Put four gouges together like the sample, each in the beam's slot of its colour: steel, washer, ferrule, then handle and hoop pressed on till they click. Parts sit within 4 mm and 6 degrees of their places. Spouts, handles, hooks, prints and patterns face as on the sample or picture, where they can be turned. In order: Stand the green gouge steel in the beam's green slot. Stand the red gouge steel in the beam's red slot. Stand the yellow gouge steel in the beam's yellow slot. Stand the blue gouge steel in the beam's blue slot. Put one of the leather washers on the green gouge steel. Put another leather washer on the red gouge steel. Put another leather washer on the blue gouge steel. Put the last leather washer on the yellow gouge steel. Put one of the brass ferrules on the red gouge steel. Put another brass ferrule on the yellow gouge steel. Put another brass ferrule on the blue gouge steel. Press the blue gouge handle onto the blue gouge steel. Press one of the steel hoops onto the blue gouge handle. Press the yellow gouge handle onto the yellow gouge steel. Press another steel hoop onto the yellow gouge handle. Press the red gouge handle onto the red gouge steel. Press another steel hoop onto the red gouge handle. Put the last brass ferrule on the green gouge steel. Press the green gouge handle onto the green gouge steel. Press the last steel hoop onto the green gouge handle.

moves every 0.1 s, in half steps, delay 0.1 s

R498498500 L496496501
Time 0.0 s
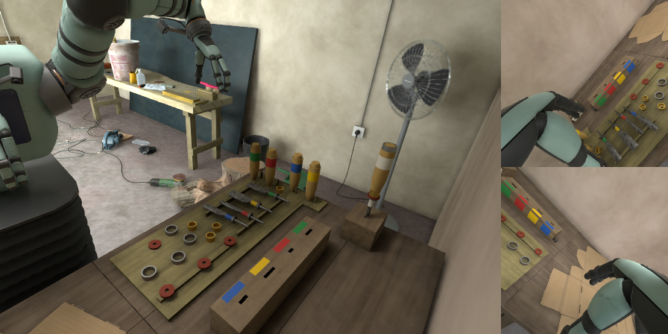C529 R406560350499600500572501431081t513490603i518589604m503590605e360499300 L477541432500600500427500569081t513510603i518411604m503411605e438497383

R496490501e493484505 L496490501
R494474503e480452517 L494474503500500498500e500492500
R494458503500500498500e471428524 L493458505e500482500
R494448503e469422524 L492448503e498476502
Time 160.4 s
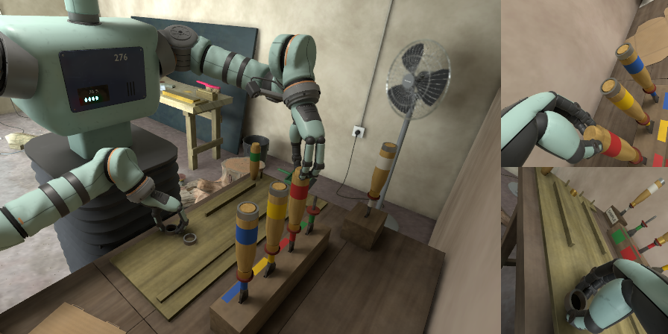C529 R458619385500600500600500501024t513521604i520558605m505557605e387582327 L527560359502600497465504594016t514476604i521448606m506448605e523544450

R500452500t502511497e517484490 L500488502t500501500
R506424501500502498500t501511498e531480490 L495470507t500501500i500498500m500498500
R516400498500504498500m500495499e549474491 L494456515500494500500t500502500i500498500m500498500
R533390489500508500500i499494499e569460490 L496466545500474500500t500505500i500493500m500494500
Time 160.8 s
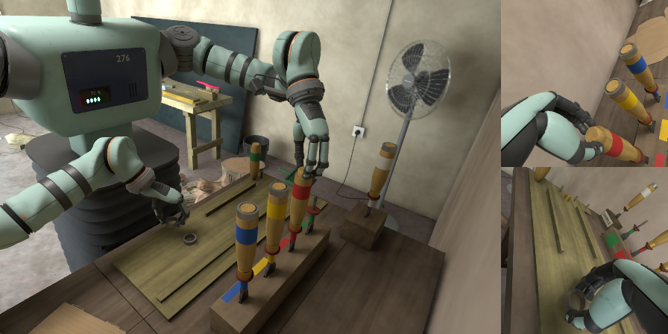C529 R460607384500600500600500500025t513520604i520558605m505557605e394577325 L528556359501600497464503593020t513478605i521446606m506446605e524540451

R550392483500510500500m500496499e581446489 L501486579500454500500t500507500i500490499m500491500e514488557
R566396479500510500500 L504512604500446502500i499492499
R575404475498512500500t501511497 L506534616500444502500
R583410472498514500500 L504548617502446502500t499501500
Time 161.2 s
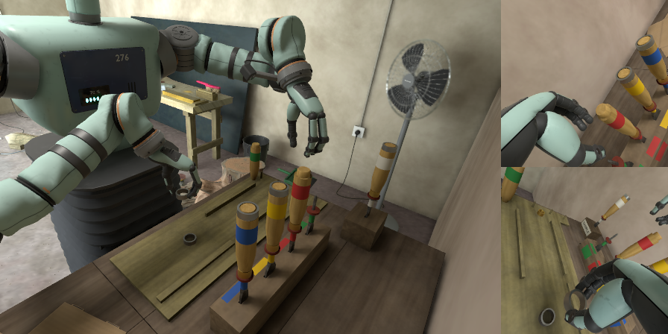C529 R470586380500600500600500494025t513520604i520558605m505557605e407568323 L528555374502600497440503580034t513484605i520438605m506438605e526538462

R587416470500514500500 L502558615503448504500
R590424465500512498500 L501564611502450502500
R594430463500514498500e553452521 L500570605502454502500
R598436462500514498500e554458529 L502574601502456502500i500501500
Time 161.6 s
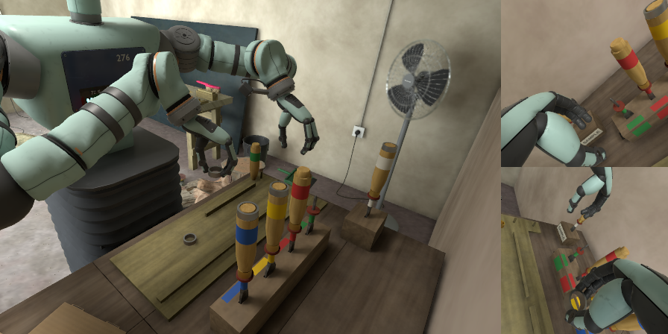C529 R490568374499600500599501484025t513520604i520558605m505557605e422552324 L529567399501600498414502550036t513485605i520436605m506437605e526537483

R602442462500514498500 L502580599502458502500
R602450462500514498500 L500586591502460502500
R596458463499514496500 L501592583502462502500
R582474466497512496500 L500596571502466502500
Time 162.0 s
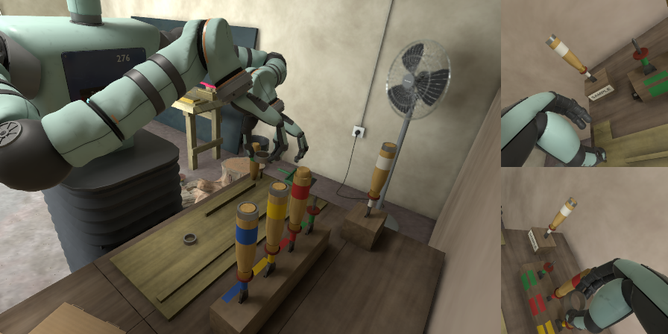C529 R512556366499600501596502474025t513520604i520558605m505557605e435541331 L530585420501600499402501521036t512485605i520437605m506437605e520540499

R567488473497510496500 L498598557502472500500
R540504480t500510498 L499588538502482500500
R517516490 L499572522
R503514494 L497552508
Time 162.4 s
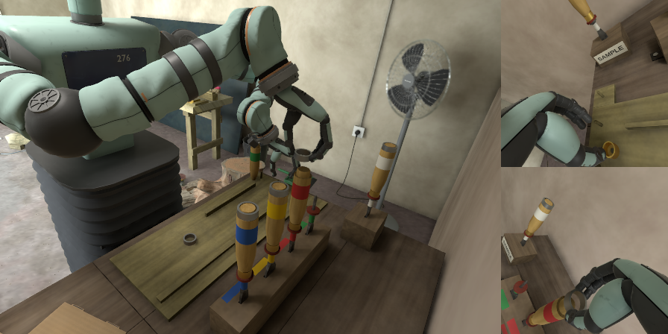C529 R527553360499600500594501467025t513520604i520558605m505557605e441535339 L531607433500600500400500500036t512485605i520437605m506437605e515548506

L496532503
L496514501
hold
hold
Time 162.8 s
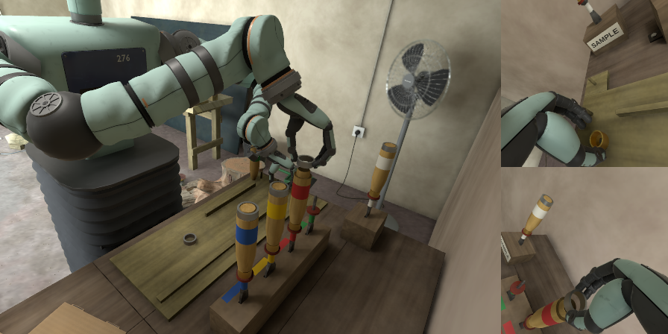C529 R528555360500600500594500467025t513520604i520558605m505557605e441536339 L530616434500600500400500500036t512485605i520437605m506437605e513552507

hold
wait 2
R494498499 L498496498
hold
hold
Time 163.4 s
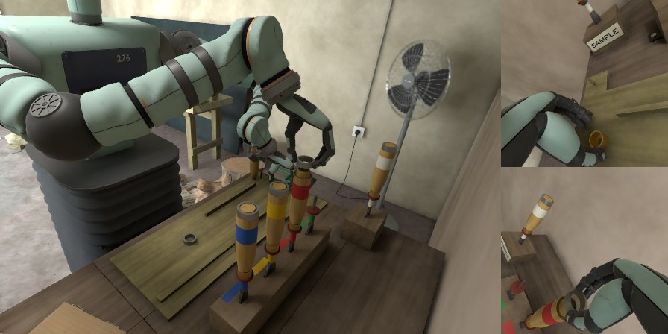C529 R528555360500600500594500467025t513520604i520558605m505557605e441536339 L531615434500600500400500500036t512485605i520437605m506437605e513552506

hold
R496500499 L496506501t500494500i500505500m499505500
R496504499 L494516501
R496506499 L494514501
R496508501 L496508501t500495500i500505500m500504500
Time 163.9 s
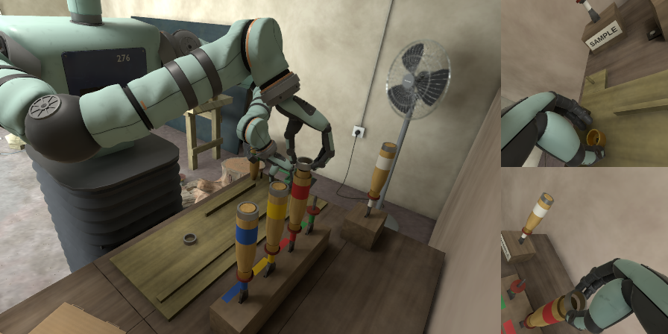C529 R528556359500600500594500467025t513520604i520558605m505557605e441537339 L530617434500600500400500500029t513482605i520440605m505440605e513554506

R496510501 Lt500495500m500504500
R496510501 Lt500495500i500505500m500504500
Lt500495500i500505500m500504500
R498500498 Lt500500499i500505500m501500500
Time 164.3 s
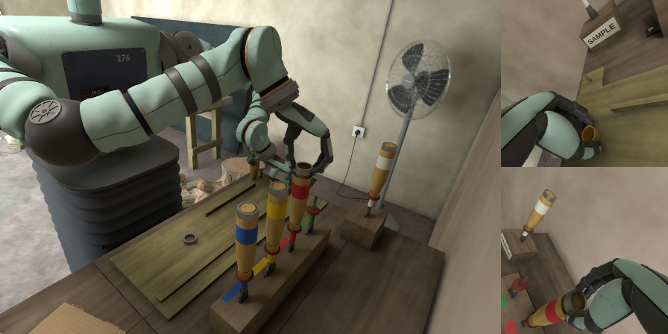C529 R528558359500600500594500467025t513520604i520558605m505557605e441538339 L530619434500600500400500500019t513477605i520445605m505444605e513554506

Lt500496499i500501500m500501500
Lt501491498i499502499m500503499
R496496501 Lt501487496i499503498m500504498
R496498501t502516496i498492498m500493497 Lt501488497i499504498
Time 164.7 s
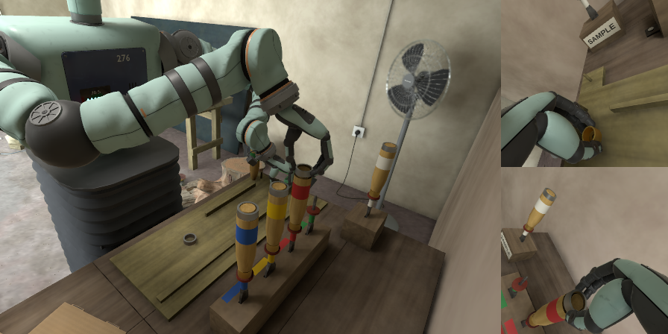C529 R528559359500600500594500467025t513520604i520558605m505557605e441538339 L530619434500600500400500500018t512476605i520446606m505445605e513554506

R496508501t504526491i498486496m499487495 Li499506498m500506498
R496518501498500500500t504533486i498482494m499484493
R496520501
R498524500t504533486i497482494m500484493
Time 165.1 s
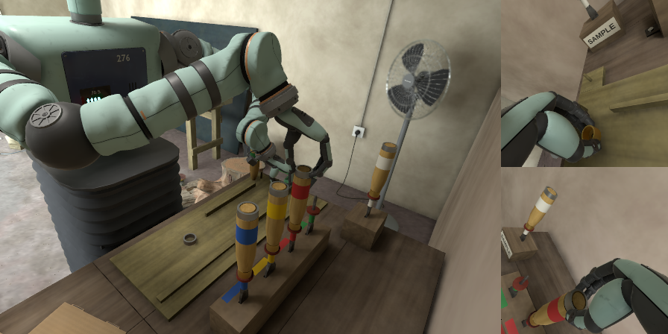C529 R528560359501600499594499467023t513521604i521557605m505556604e440539339 L530619434500600500400500500016t512475604i520446605m506445605e513554506

R500524498m500485494 L500498500500498500500
hold
L502498498500500500500
hold
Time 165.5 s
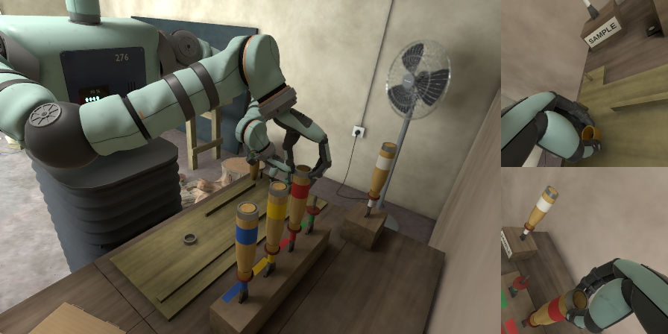C529 R528561360501600498594498467023t513521604i519557605m506556604e440540339 L530619435500600500400500499016t512475604i520447605m506446605e513555506

R498518498t502523493i499488497m499490497 L500498498
R498506498t500506499i500497500m500497500
R498496498t500499500i500501500m500501500
R498494498t500499500i499501500m501502500
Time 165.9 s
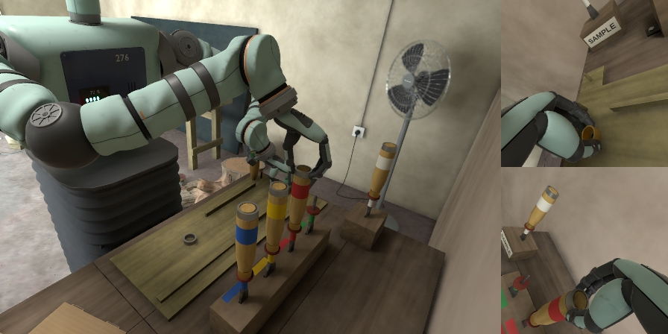C529 R528561359501600499594499467025t513520605i520558605m505556605e441539339 L530619434500600500400500499016t512475604i520447605m506446605e513555506

R496488499t500499500i499502500m500502500
R494470501t500499500i500503500m500502500
R489448506t500493500i500507500m500507500
R476426517
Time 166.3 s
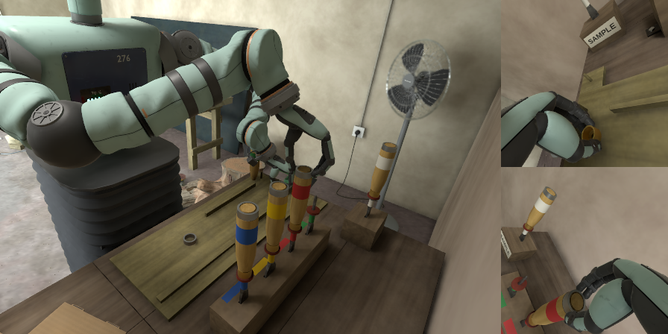C529 R528557359500600499594500467029t513518605i519561605m505559605e441536339 L530619434500600500400500499016t512475604i520447605m506446605e513555506

R462416530t500495500
R444424544i501501500m500503501
R432440552
R436462551500500500500
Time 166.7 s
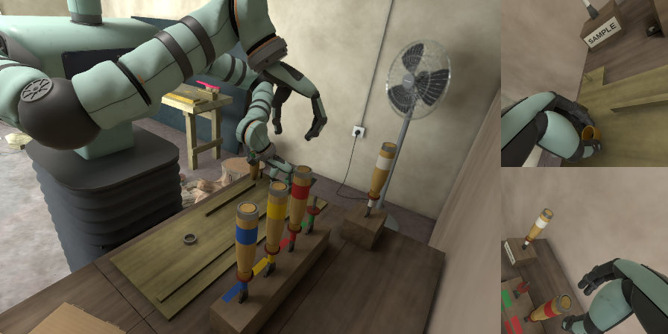C529 R519541367501600499594499467041t512512605i520566605m506566605e441529337 L530619434500600500400500499016t512475604i520447605m506446605e512555506

R447484542
R463500527
R478508513
R489506506
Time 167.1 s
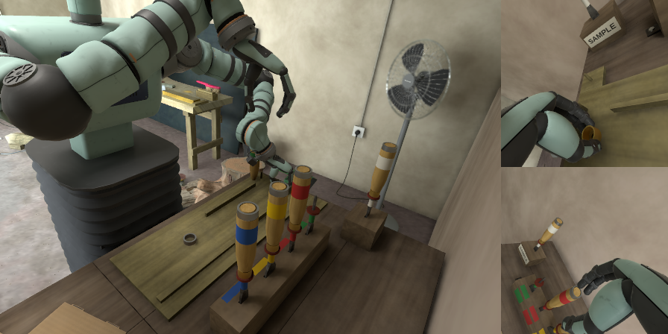C529 R509538375501600498594499467042t512512605i520566605m506566606e440527335 L530619434500600500400500499016t512475604i520447605m506446605e513555506

hold
hold
L498478500
L498456498500502500500
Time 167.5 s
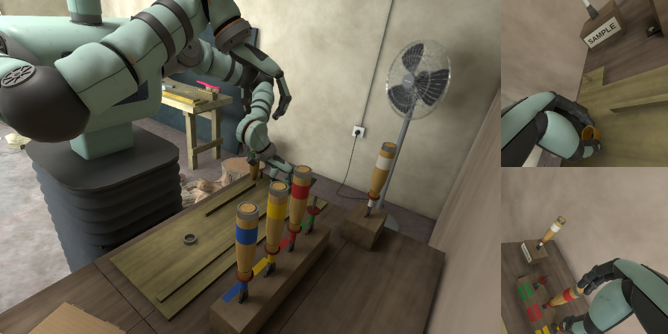C529 R509539375500600499594499467042t512512605i520566605m506566606e440527335 L530619434500600500400500499016t512475604i520447605m506446605e513555506

L498432488500510498500
L500414474500522498500
L506410453500534500500
L509410434500544500500
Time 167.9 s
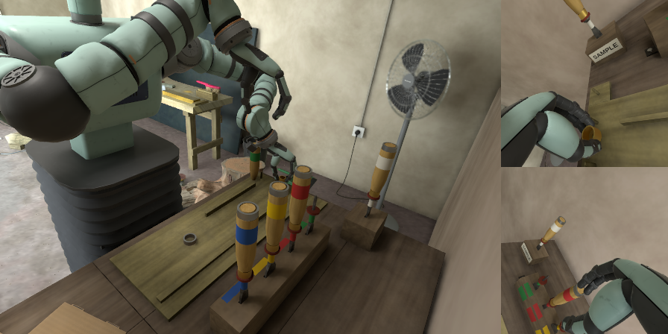C529 R509539375500600499594499467042t512512605i520566605m506566606e440527335 L530606432501600499400501507016t512475604i520447605m506446605e515547507

L511418420502550500500
L512426410500552500500
L513436403500554500500
L514444399500556500500
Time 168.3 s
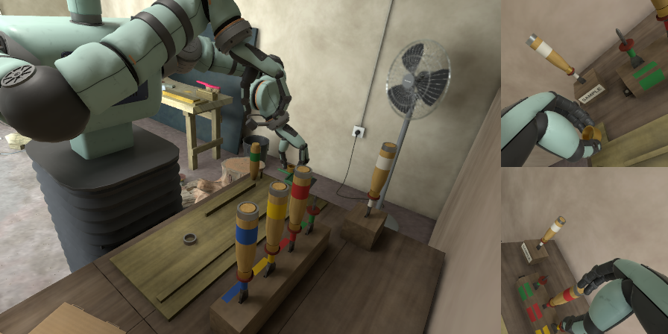C529 R509539375500600499594499467042t512512605i520566605m506566606e440527335 L533588415500600500409500542016t512475604i520447605m506446605e520541499

L516452397498558500500
L514458395498558500500
L514468399498554498500
L512478410498550498500
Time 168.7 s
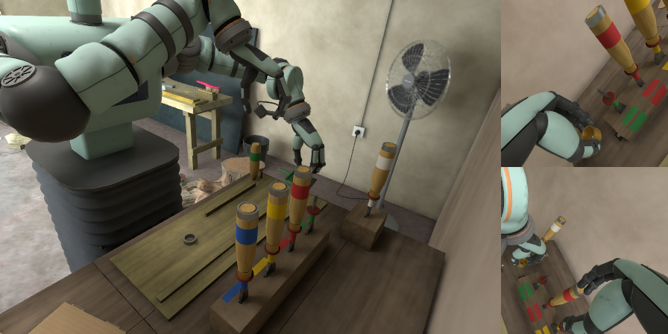C529 R509539375500600499594499467042t512512605i520566605m506566606e440527335 L538577390500600500440500580016t512475604i520447605m506446605e525542480

L508490426498542500500t502489497
L506500445498530500500
L504512469500516498500
L500516488
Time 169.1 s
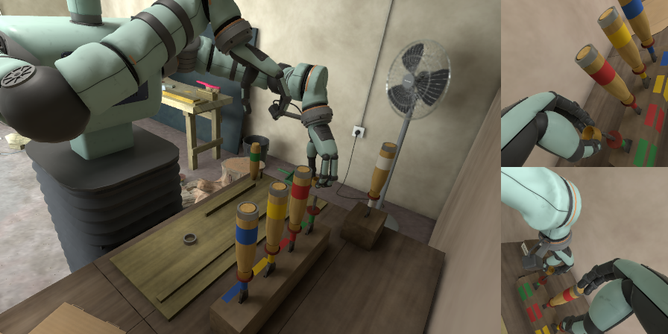C529 R509539375500600499594499467042t512512605i520566605m506566606e440527335 L540576375500600500464500593016t513475604i520447605m506446605e526544469

L498512498
hold
L496498501
hold
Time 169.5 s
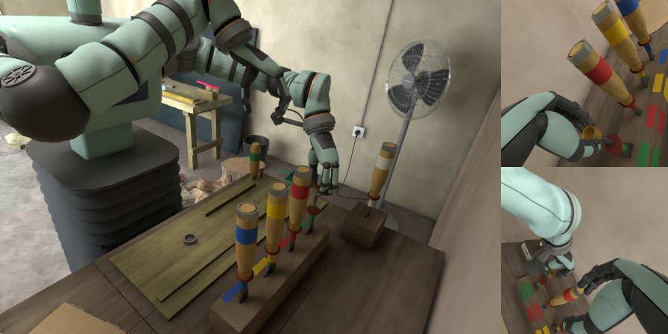C529 R509539375500600499594499467042t512512605i520566605m506566606e440527335 L541578374501600500465500594016t513475604i520447605m506446605e525545469

hold
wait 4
L494500501500500498500
L492504501499500496500
L494506501
